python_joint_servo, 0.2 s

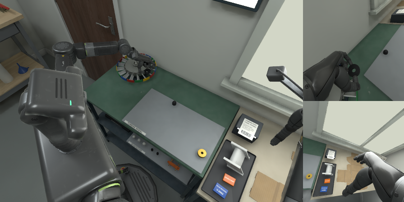R joints 120 45 -71 78 -98 102 -148, 501 -286 541, 0 0 -100, 100 0 0, 96, tips 15 -12 123, 21 106 124, 4 106 125, -13 107 122, -28 104 102. L joints 69 83 -76 96 96 -43 11, 469 428 160, -1 -28 -96, -100 4 0, 23, tips 16 -21 107, 17 -72 108, 6 -46 63, -10 -43 56, -22 -42 51. Torso joints 342. Base. Camera 101 -289 943, 29 52 -80, 87 -50 -1
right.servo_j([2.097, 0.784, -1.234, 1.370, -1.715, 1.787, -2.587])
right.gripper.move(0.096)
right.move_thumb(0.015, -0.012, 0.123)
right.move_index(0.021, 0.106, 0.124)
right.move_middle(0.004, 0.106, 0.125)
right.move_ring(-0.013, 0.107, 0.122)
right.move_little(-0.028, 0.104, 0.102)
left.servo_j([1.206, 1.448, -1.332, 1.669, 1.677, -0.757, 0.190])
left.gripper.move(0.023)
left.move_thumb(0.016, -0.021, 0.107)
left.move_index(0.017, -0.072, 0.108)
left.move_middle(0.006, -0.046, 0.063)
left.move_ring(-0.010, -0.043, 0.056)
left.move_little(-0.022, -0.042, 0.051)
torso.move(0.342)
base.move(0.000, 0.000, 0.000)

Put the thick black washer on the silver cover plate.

left.servo_j([1.176, 1.453, -1.294, 1.459, 1.882, -0.811, -0.107])
left.gripper.move(0.007)
left.move_thumb(0.017, -0.027, 0.105)
left.move_index(0.017, -0.067, 0.106)
left.move_ring(-0.010, -0.043, 0.057)
